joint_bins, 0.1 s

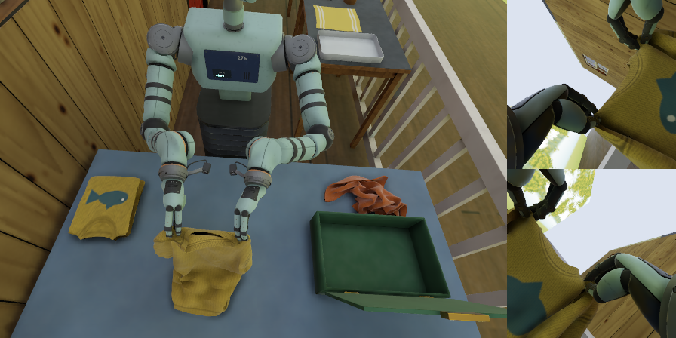R joints 61 13 -16 88 14 -71 46, 698 -71 1131, 70 1 -72, 71 14 69, 0, tips 12 40 101, 18 45 104, 3 49 104. L joints 66 28 -31 89 24 -69 54, 698 82 1130, 69 1 -72, -70 25 -67, 0, tips 14 -37 102, 17 -49 105, 4 -45 104. Torso joints 254. Base. Camera 875 85 1697, -53 2 -85, -5 100 5

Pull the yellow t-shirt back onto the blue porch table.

128 128 128 128 128 128 128 0 128 128 128 128 128 128 128 128 128 128 128 128 128 128 128 128 0 128 128 128 128 128 128 128 128 128 128 128 128 128
